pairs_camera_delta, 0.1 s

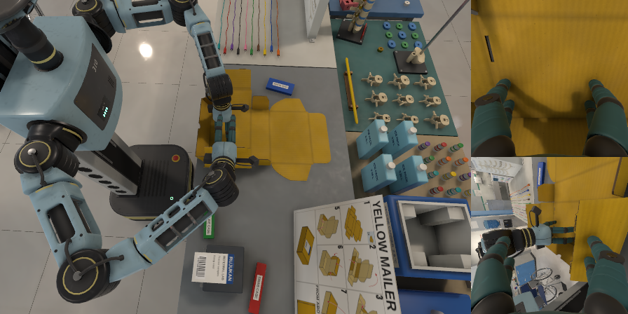R -26 -55 734, 3 -56 83, -1 83 56, 112, tips 19 -66 131, 19 65 131, -19 65 131, -19 -66 131. L -44 -123 936, 2 40 92, -3 92 -40, 112, tips 19 66 131, 19 -66 131, -19 -66 131, -19 66 131. Base. Camera 825, -1 -40 -92

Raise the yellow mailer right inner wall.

R: position x=+0 y=+8 z=-25 rotation rx=+0.5 ry=+0.0 rz=+0.0 thumb thumb_x=+0 thumb_y=+1 thumb_z=+1 index index_x=+0 index_y=+0 index_z=+0 middle middle_x=+0 middle_y=-1 middle_z=+0 ring ring_x=+0 ring_y=+0 ring_z=+1 | L: position x=+0 y=+2 z=+6 rotation rx=-0.2 ry=-0.1 rz=+0.0 grip=-11 thumb thumb_x=+0 thumb_y=-1 thumb_z=+1 index index_x=+0 index_y=+4 index_z=+2 middle middle_x=+0 middle_y=+7 middle_z=+3 ring ring_x=+0 ring_y=-4 ring_z=+2 | base forward=+0 left=+0 turn_left=+0.0
